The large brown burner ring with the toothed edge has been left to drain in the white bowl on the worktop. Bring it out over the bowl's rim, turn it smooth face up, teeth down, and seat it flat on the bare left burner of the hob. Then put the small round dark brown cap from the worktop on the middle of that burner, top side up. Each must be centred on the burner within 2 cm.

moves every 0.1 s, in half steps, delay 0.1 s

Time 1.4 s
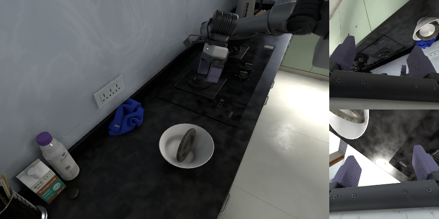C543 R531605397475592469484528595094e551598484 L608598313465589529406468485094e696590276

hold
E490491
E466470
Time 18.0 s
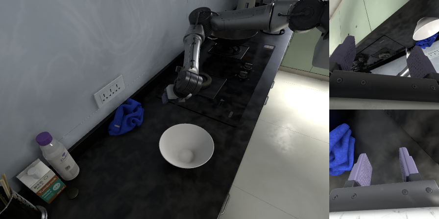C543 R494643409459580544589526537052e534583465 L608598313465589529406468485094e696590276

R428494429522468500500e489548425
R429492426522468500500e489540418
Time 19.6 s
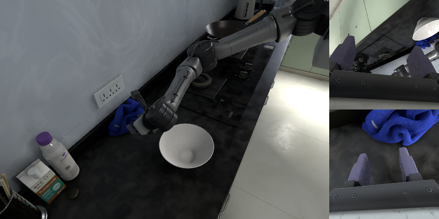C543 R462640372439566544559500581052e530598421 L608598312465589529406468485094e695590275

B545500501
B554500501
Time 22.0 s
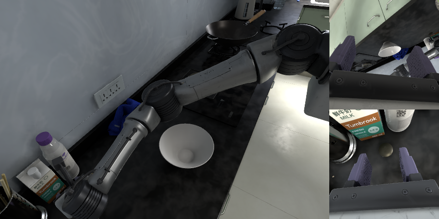C543 R419645312439566544558500581052e492600358 L570598251465589529407468484094e657590215

R470550520500500500500
R479538515
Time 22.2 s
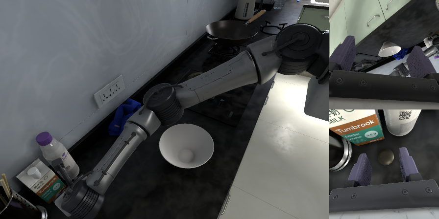C543 R415652314439566544558500581052e493601356 L570598251465589529406468484094e657590215

R488526508
R493516504
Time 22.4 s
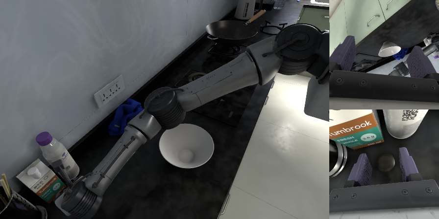C543 R412656316439566544558500581052e494603354 L570598250465589529406468484094e657590215

R496510502
R498504501
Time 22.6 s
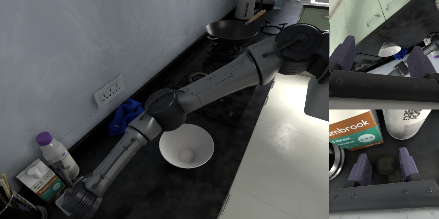C543 R411658317439566544558500581052e494604353 L570598251465589529406468484094e657590215

hold
hold
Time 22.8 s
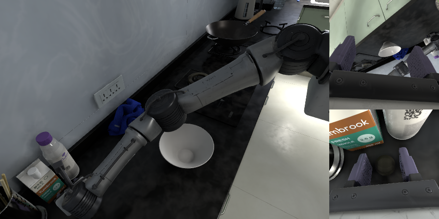C543 R411658317439566544558500581051e494604353 L570598251465589529406468484094e657590215

R500502500500500500460
R500502500500500500460
R500502500500500500460
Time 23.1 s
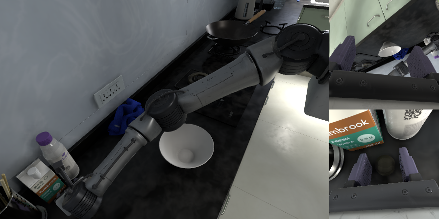C543 R411658317439566544558500581050e494604353 L570598251465589529407468484094e657590215

R500502500500500500460
R501502502500500500463
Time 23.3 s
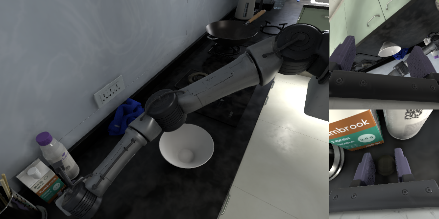C543 R411658317439566544558500581037e494604353 L570598250465589529407468484094e657590215

hold
R501498502501502502500
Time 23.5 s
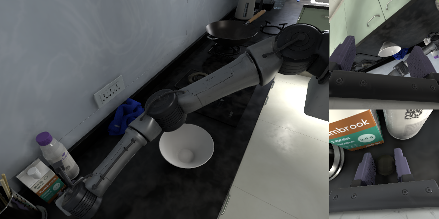C543 R411658317439566544558500581036e494604353 L570598250465589529407468484094e657590215

R504488500
R513476503496506504500
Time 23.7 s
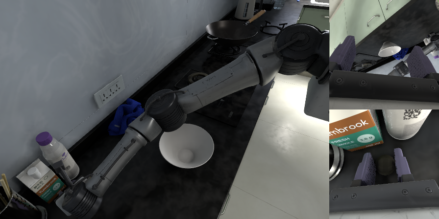C543 R412658317439565544559500581036e494604353 L570598251465589529406468484094e657590215

R523464511490514507500
R538460526487520511500
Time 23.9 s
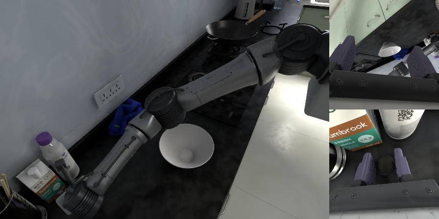C543 R413655317439565545561503579036e493603355 L570598250465589529407468484094e657590215

R553462543487522513500
R562466561487524513500
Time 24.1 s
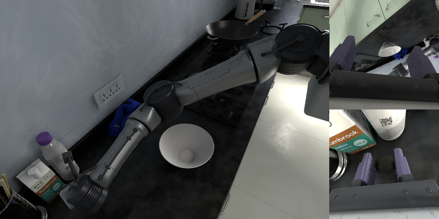C543 R418650320439565546566510574036e492602362 L570598250465589529407468484094e657590215

R564470575488522513500
R564474584489518510500
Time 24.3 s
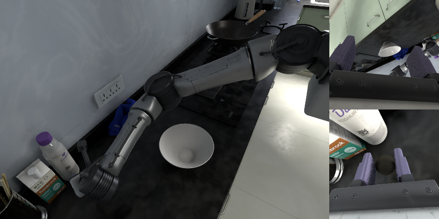C543 R425647327440564548572517568036e492600372 L570598251465589529406468484094e657590215

R564478589490516507500
R564482589494514505500
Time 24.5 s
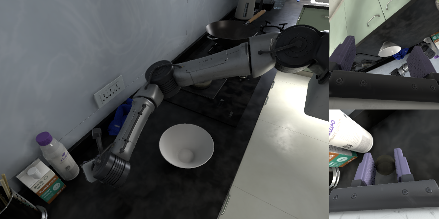C543 R432644336440563549575523563036e492597383 L570598251465589529407468484094e657590215

R563486589496512504500
R564488591496510504500
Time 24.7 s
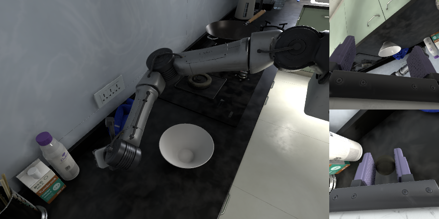C543 R439643346441563550577526559036e493591394 L570598251465589529407468484094e657590215

R563488594496508502500
R563490594496506502500
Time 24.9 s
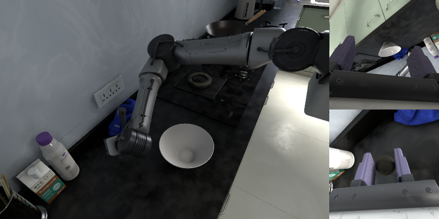C543 R446642355441563551578528556036e494583402 L570598250465589529407468484094e657590215

R562492592498506501500
R564494591498506501500
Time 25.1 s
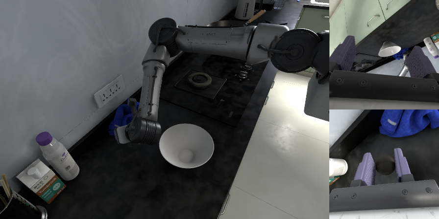C543 R453640365441563551579530554036e496572409 L570598251465589529407468484094e657590215

R564494591e523406533
R564494593e526418525
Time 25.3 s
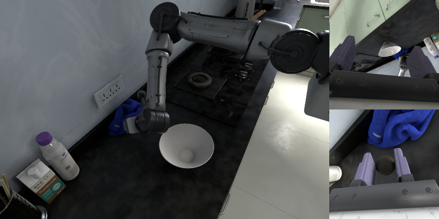C543 R459640375442563552579531553036e498561412 L570598250465589529407468484094e657590215

R564496593
R564496593501502497500
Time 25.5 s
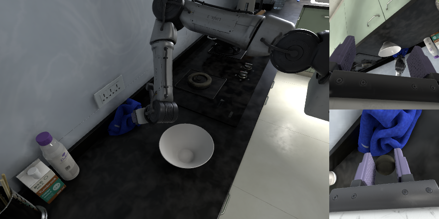C543 R466639385442563552579531552036e501552415 L570598251465589529407468484094e657590215

R563496589
R564498589501500497500
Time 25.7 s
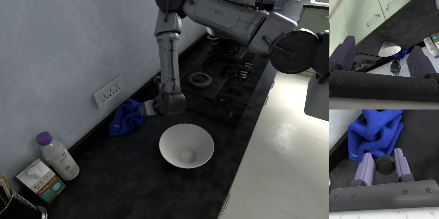C543 R473639395442563552580530552036e503544417 L570598251465589529407468484094e657590215

R566498588503498496500
R568498587503498496500
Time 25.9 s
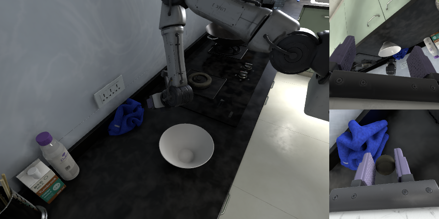C543 R480639404443563552580529553036e506538417 L570598251465589529407468484094e657590215

R568500587503498496500
R568500587504496496500
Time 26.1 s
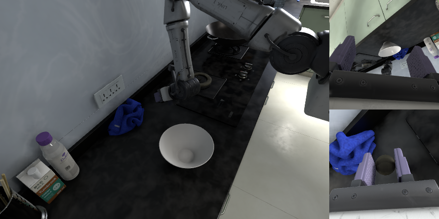C543 R488639413443564552580528554036e507533417 L570598251465589529407468484094e657590215

R570500586506494495500
R572500582506494495500
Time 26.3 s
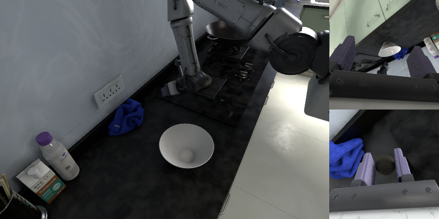C543 R495639423443564552579525556036e508531417 L570598251465589529407468484094e657590215

R573502580505494493500e501508506
R577504578505492493500
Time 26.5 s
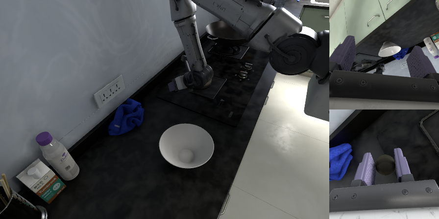C543 R504639432443564552578523558036e508530417 L570598251465589529407468484094e657590215

R578504575507490492500
R581502573509490491500
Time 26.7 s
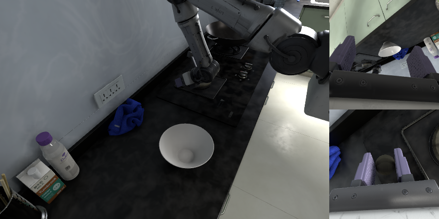C543 R512639440443564551577519561036e508532418 L570598251465589529407468484094e657590215

R584504570511488490500
R588506563511486490500
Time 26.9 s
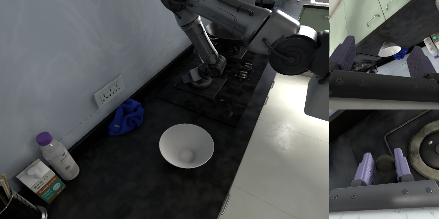C543 R521639448443565551574515565036e506537418 L570598251465589529407468484094e657590215

R589506556512484487500e475612499
R582506544512486487500e478616496
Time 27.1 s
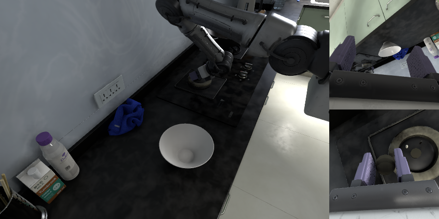C543 R530640454442565550571509570036e504546419 L570598251465589529406468484094e657590215

R568506533511488490500
R547504521508492494500
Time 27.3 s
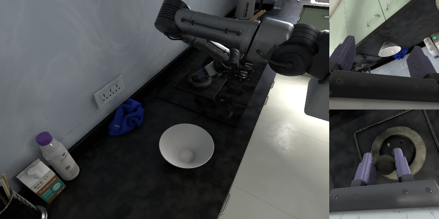C543 R539641458443566549567503574036e502559418 L570598250465589529406468484094e657590215

hold
hold
